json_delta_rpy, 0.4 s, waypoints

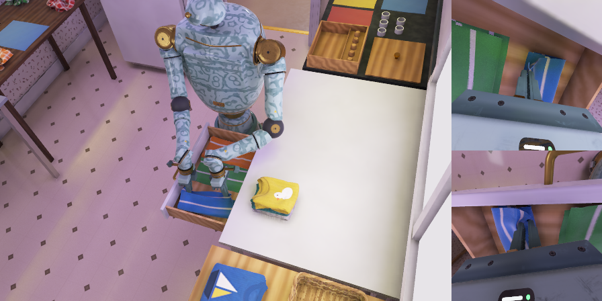R 530 -26 736, 20 2 -98, -97 -14 -20, 8. L 502 146 737, 19 23 -95, 97 7 21, 2. Base. Camera 1321 652 2279, -54 -30 -79, -36 93 -11

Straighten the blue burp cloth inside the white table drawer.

{"right": {"position": {"x": 29.8, "y": 9.2, "z": 145.5}, "rotation": {"roll": 1.6, "pitch": -11.8, "yaw": -6.3}, "grip": 0.05}, "left": {"position": {"x": 50.4, "y": 13.7, "z": 144.4}, "rotation": {"roll": 1.7, "pitch": -11.6, "yaw": -3.4}, "grip": 0.03}}
